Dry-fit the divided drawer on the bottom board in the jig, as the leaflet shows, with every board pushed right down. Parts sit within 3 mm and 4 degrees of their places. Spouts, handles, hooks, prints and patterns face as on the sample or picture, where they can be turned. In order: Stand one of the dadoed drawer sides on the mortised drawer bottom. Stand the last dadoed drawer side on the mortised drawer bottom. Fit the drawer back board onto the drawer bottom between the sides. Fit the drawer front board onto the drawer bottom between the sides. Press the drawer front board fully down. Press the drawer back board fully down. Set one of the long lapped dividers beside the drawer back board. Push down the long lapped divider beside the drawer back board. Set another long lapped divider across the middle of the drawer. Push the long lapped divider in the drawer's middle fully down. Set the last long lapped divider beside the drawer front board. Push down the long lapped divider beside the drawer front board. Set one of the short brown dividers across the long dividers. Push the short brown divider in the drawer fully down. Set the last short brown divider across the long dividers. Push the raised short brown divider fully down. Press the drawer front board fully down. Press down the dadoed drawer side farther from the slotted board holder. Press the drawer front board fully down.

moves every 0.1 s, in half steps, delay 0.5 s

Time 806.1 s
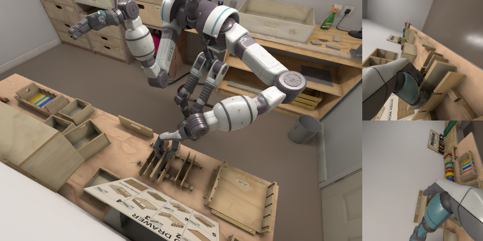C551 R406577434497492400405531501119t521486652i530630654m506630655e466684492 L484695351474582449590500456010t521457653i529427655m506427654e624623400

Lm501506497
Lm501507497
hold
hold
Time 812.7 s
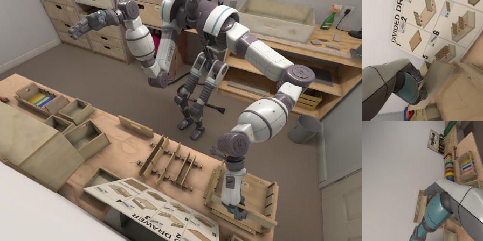C551 R406577434497492400405531501119t521486652i530630654m506630655e466684492 L561675288552580470545504589006t522455653i530429654m506429655e630616403

hold
hold
hold
hold
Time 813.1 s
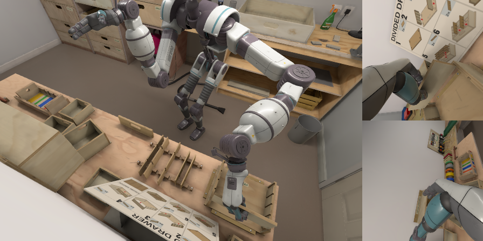C551 R406577434497492400405531501119t521486652i530630654m506630655e466684492 L562676287551581471545504589006t522455653i530430654m506429655e630616403

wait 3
L502516498502500500500t504473489i499519492m500510494
L502532498502500498500t504471488i499520492m500511494
L504544496
L500546498
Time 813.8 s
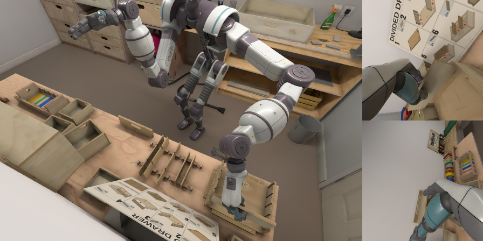C551 R405577434497492400405531501119t521486652i530630654m506630655e466684492 L562677287550581471545504589006t522455653i530429654m506429654e630616403

L502546500
L500546500e492504496
L504542498
L502536500
L502526500
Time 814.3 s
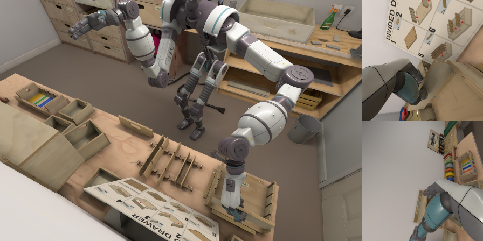C551 R406577435497492400405531501119t521486652i530630654m506630655e466684492 L562682287551581471545503589005t522455653i531430654m505429654e629618403

hold
hold
hold
hold
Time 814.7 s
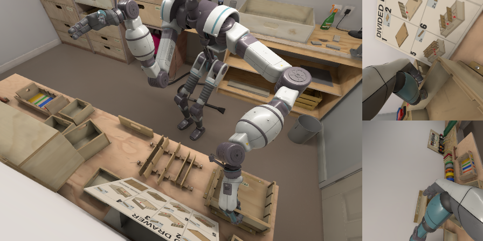C551 R405577435497492400405531501119t521486652i530630654m506630655e466684492 L562691287551581471545503589005t522455653i531430655m505429654e628619402

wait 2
L500504498t502485495i499510496m501506497
L500500498t501500500i500501500m500501500
Lt500501500i500499500m500499500
hold
Li500499500m500499500
Lt500500499i500499500m500499500
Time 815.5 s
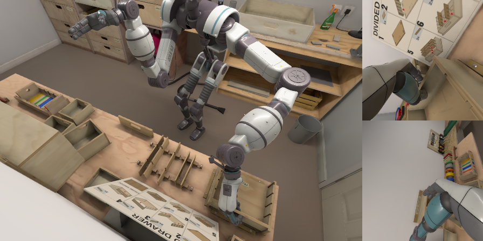C551 R406577435497492400405531501119t521486652i530630654m506630655e466684492 L562693287551581471545503589005t522455653i531430655m505429654e627620402

Lt500504500i500495500m500495500
Lt500505500i499493500m500494500
Li499495500m500496500
L500498500t500501500
L500480500
L500458502
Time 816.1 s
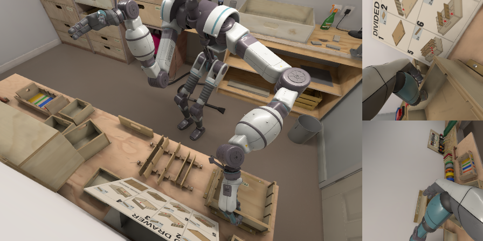C551 R406577434497492400405531501119t521486652i530630654m506630655e466684492 L562693287551581471545503589010t522458653i531428655m505427654e627620402

L496430506502500500500
L485416513t500502500i500498500m501498500
L460438536502500502500
L435470561502500504500m500498500
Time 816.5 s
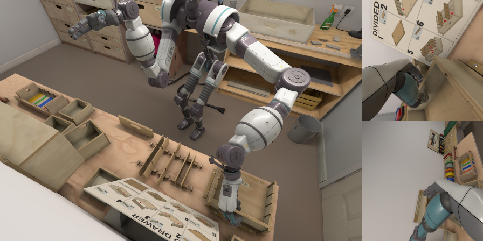C551 R406577434497492400405531501119t521486652i530630654m506630655e466684492 L562693287551581471545503589020t522462653i530422655m505422654e627620402

L420490572504500504500
L418496574504500504500e483500489
L418500574504500506500
L420500576504498506500
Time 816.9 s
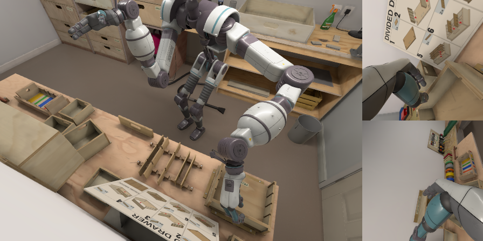C551 R406576434497492400405531501119t521486652i530630654m506630655e466684492 L561680288551581472545503589021t522462653i530421655m506422654e629617403

L420502576506498504500
L418500576506500504500
L418500576506500504500
L418502574504500504500e457508480
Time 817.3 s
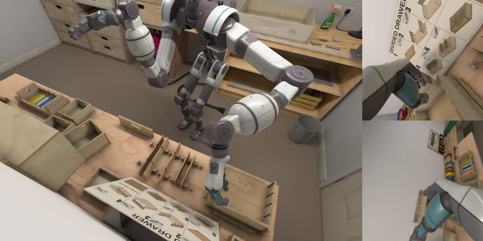C551 R406577434497492400405531501119t521486652i530630654m506630655e466684492 L545675303548583473546503589024t522464653i530420655m506420654e628617402

L418500574504500506500e453510479
L420498576504500506500e453518482
L420500576506500504500e449522481
L420500574504500504500e439514479
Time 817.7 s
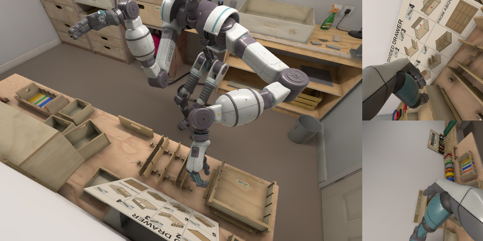C551 R406577434497492400405531501119t521486652i530630654m506630655e466684492 L527675319544586475545502589024t522464653i530420655m506420654e622619399

L420500574504500504500
L420500574504500504500
L420498574504500506500
L420500576504500506500e425520486
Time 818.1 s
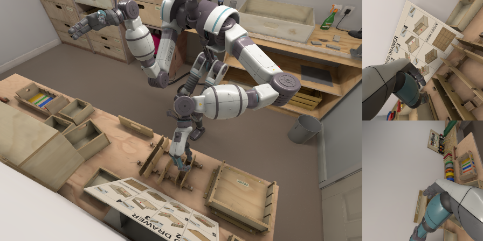C551 R406577434497492400405531501119t521486652i530630654m506630655e466684492 L510675336541589477545502589024t522464653i530420655m506420654e612622395

L420500576504500504500e419520488
L420500574504500504500e416518490
L420500574504500504500e412520493
L420498576504500504500e412518495
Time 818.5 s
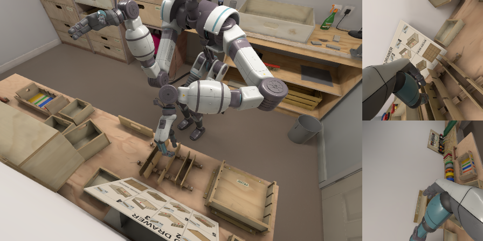C551 R406577434497492400405531501119t521486652i530630654m506630655e466684492 L492675352537591480546501589024t522464653i530420655m506420654e599626390

L420498576504500506500e412516499
L420500574504500506500
L420500574504500504500
L422502574504500504500e405518513
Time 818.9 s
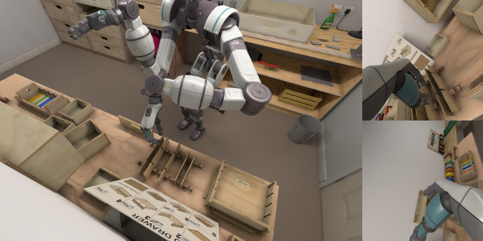C551 R406577434497492400405531501119t521486652i530630654m506630655e466684492 L474675369533592482545501589024t522464653i530420655m506420654e582631388

L426508570504500504500e417516514
L437518561504500504500e429504512
L460530538502500504500e462490504
L483534515e486494501
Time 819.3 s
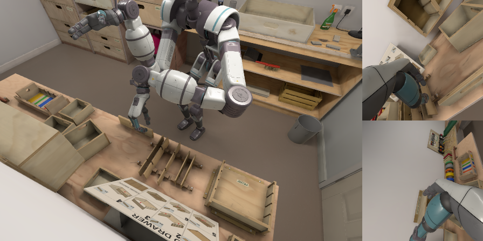C551 R406576434497492400405531501119t521486652i530630654m506630655e466684492 L456675386529594484545501589024t522464653i530420655m506420654e563635388

L498524502
hold
hold
hold
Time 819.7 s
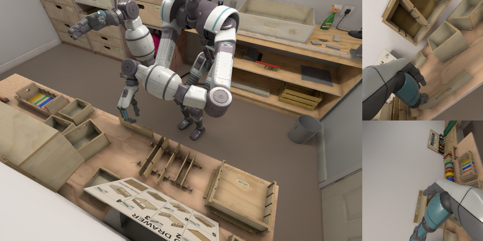C551 R405577434496492400405531501119t521486652i530630654m506630655e466685492 L440677401527595487545499589024t522464653i530420655m506420654e544638390

hold
L500500500
hold
hold
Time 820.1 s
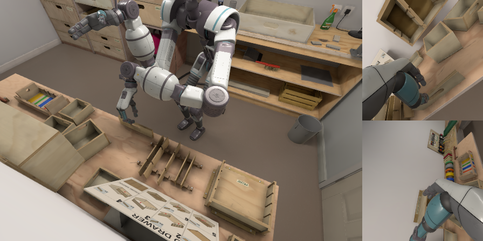C551 R406577434497492400405531501119t521486652i530630654m506630655e466684492 L438682403526596487545500589024t522464653i530420655m506420654e542637391

L498514500
L496530500
L496540502
L498542502
L498540502
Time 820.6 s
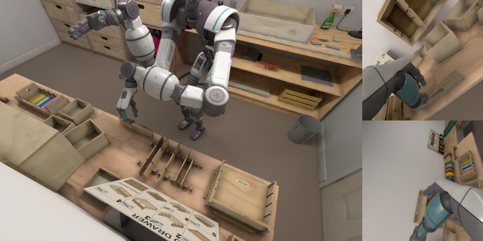C551 R406577434497492400405531501119t521486652i530630654m506630655e466684492 L438682403526596487545500589024t522464653i530420655m506420654e542637391

L498530500e500506502
L500518500
hold
hold
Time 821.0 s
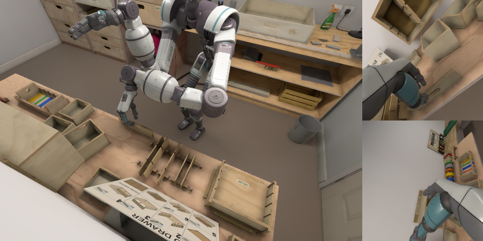C551 R406577434497492400405531501119t521486652i530630654m506630655e466684492 L437689403526596487545500589024t522464653i530420655m506420654e542640391

hold
Lt500497500i500504500m500503500
Lt500496500i500506500m500505500
Lt500496500
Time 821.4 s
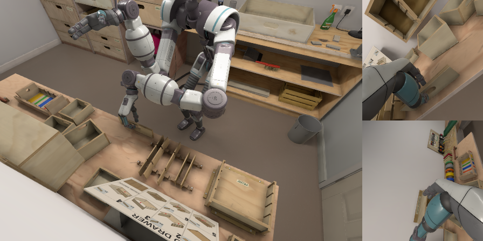C551 R406577434497492400405531501119t521486652i530630654m506630655e466684492 L437694403526596487545500589024t522464653i530420655m506420654e542642392

Lt500496500i500506500m500505500
Li500506500m500505500
Lt499497500i500506500m500505500
Lt499501500i500502499m500505500
Lm500505500
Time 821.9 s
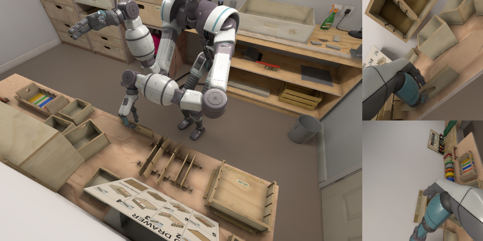C551 R406577434497492400405531501119t521486652i530630654m506630655e466684492 L437694403526596487545500589017t522461653i530424655m506423654e543642392

Lt500495499i499505499m500501500
Lt501485496i499510497m501502498
Lt502477493i499514495m501504497
Lt503477492i499515494m501506497
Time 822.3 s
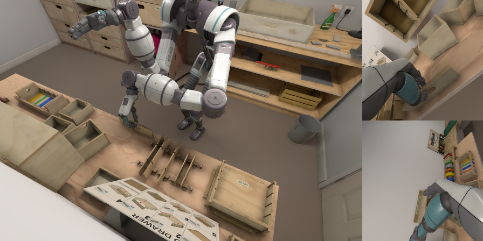C551 R406577434497492400405531501119t521486652i530630654m506630655e466684492 L437694403526596487545500589009t521459653i530430655m506429655e543642392

Li499516494m500507497
hold
Li500516494
hold
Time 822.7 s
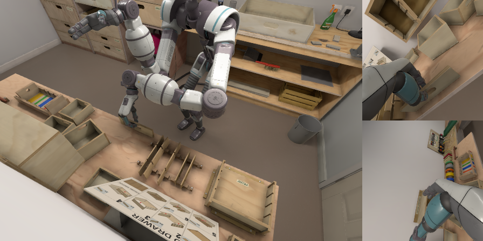C551 R406577434497492400405531501119t521486652i530630654m506630655e466684492 L437694403526596487545500589007t521458653i530431655m506430654e543642392

hold
L500480500
L500458500
L498432500
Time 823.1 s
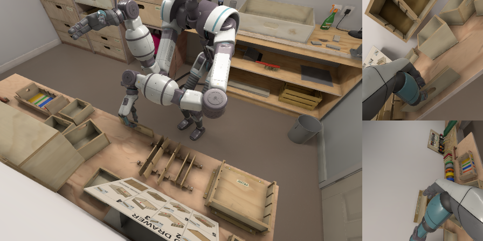C551 R406577434497492400405531501119t521486652i530630654m506630655e466684492 L437694403526596487545500589006t521457653i529431655m506430654e543643392

L500414500e491454489
L502400498e493414482
L512400493500500498500e503384478
L541426478e541388476
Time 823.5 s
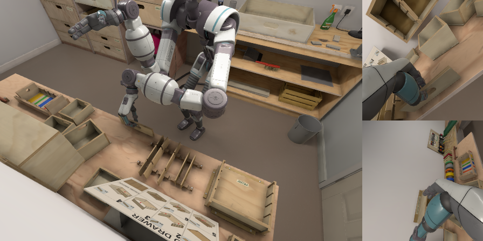C551 R406577434497492400405531501119t521486652i530630654m506630655e466684492 L437691403526596487545500589006t521457653i529431655m506430654e543642392

L574460462e579430480
L593484451e603474485
L597494449e615490490
L595502449e614494496
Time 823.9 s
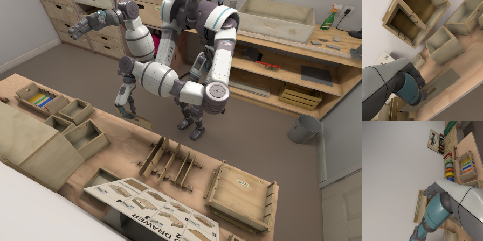C551 R405577434497492400405531501119t521486652i530630654m506630655e466684492 L438672403526596487546500589006t521457653i530431655m506430654e541631389

L593500451e614496502
L595500453e614492508
L595498451
L595498451
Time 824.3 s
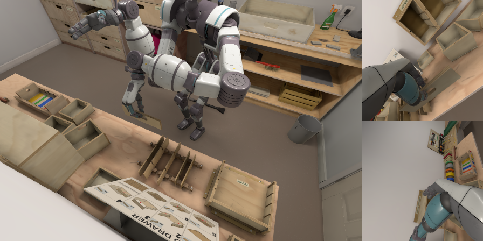C551 R406577434497492400405531501119t521486652i530630654m506630655e466684492 L454664394526596487545500589006t521457653i530431655m506430654e556615385

L595500451
L595500451
L595500451
L595500451
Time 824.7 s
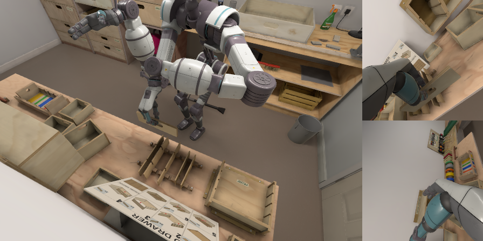C551 R405577434497492400405531501119t521486652i530630654m506630655e466684492 L472665385526596487546500589006t521457653i530431655m506430654e581614385

L595498451500498502500
L595498451
L595500451
L595500451
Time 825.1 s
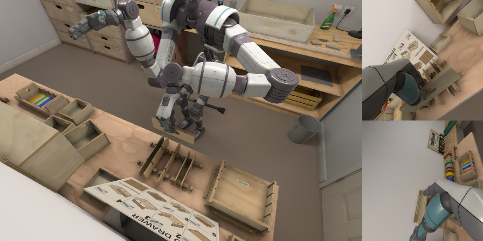C551 R406577434497492400405531501119t521486652i530630654m506630655e466684492 L495665373526596487545500589006t521457653i530431655m506430654e605613391

L595500451
L595500451
L595498451
L595500451
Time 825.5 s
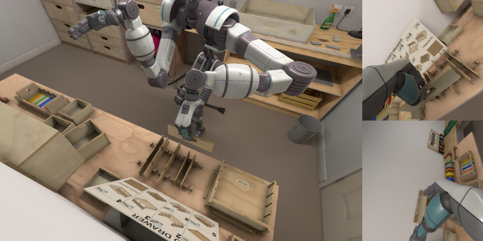C551 R406577434497492400405531501119t521486652i530630654m506630655e466684492 L516664362525596487545500589006t521457653i530431655m506430654e627611401

L595500453e553490551
L595498451e547494551
L593498451500500502500i500517493m500506497
L595500451
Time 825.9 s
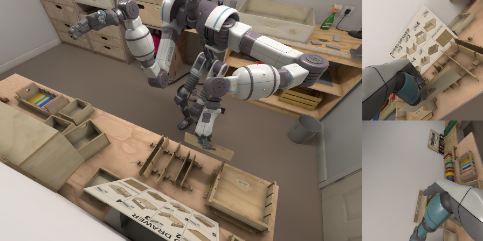C551 R406577434497492400405531501119t521486652i530630654m506630655e466684492 L537665351525596487545500589006t521457653i530431655m506430654e644608413

L595500453
L589502455
L578504460500500500500e522500529
L552516473
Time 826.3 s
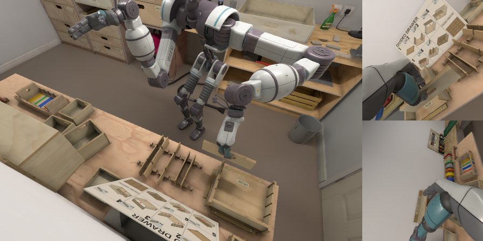C551 R406577434497492400405531501119t521486652i530630654m506630655e466684492 L558664341525596487545500589006t521457653i530431655m506430654e656605424

L525526487
L508522496
hold
hold
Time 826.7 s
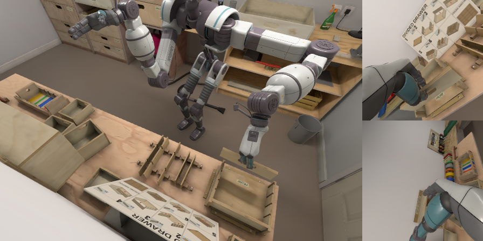C551 R406577434497492400405531501119t521486652i530630654m506630655e466684492 L577665331525596488545500589006t521457653i531432655m505430654e663602433

hold
hold
hold
hold
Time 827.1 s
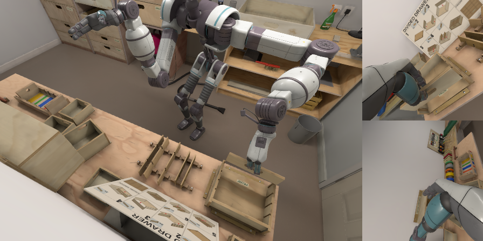C551 R406577434497492400405531501119t521486652i530630654m506630655e466684492 L583669328525596488545500589006t521457653i531432655m505430654e664603436

L498504500496496500500
L500510500492494502500t504479493
L500512502492494502500
L500510502492494502500
L498506502
hold
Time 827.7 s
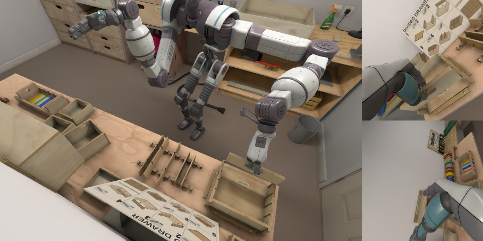C551 R406577434497492400405531501119t521486652i530630654m506630655e466684492 L583669328525596488545500589006t521457653i531432655m505430654e664603436

hold
hold
hold
hold
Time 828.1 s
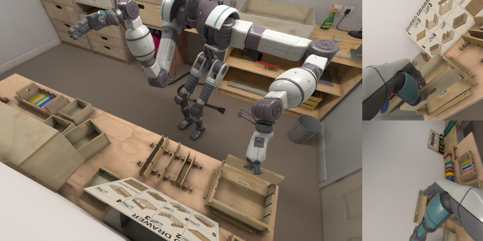C551 R406577434497492400405531501119t521486652i530630654m506630655e466684492 L583671328524596483540506591006t521457653i531432655m505430654e665603436

hold
L502500500
L502500498502500498500
L502502500
L498506500500500498500
L498506502498500498500
L496506502498500498500
L496504502
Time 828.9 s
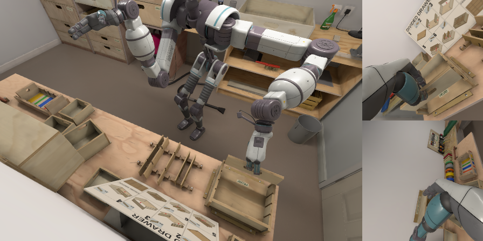C551 R406577434497492400405531501119t521486652i530630654m506630655e466684492 L583671328525595483540506591006t521457653i531432655m505430654e665603436

L494504504
L496506502
L498510500502500502500
L500512500
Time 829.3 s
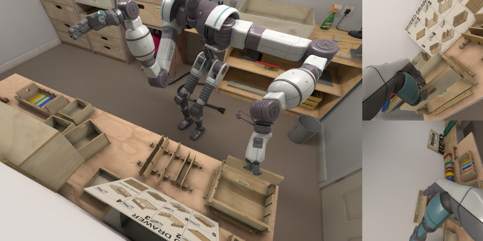C551 R406577434497492400405531501119t521486652i530630654m506630655e466684492 L583672328526595483540505591006t521457653i531432655m505430654e665603436

L502514500502502504500
L502516498
L504514498502500502500t505479493i498517492
hold
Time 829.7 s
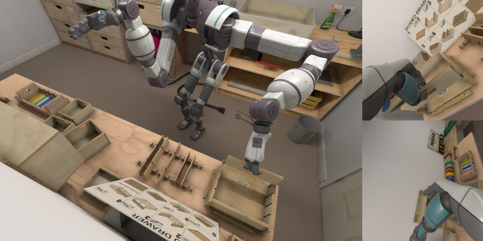C551 R406577434497492400405531501119t521486652i530630654m506630655e466684492 L583673328526595483540506592006t521457653i531432655m505430654e664602436

hold
L502514496502500500500
hold
hold
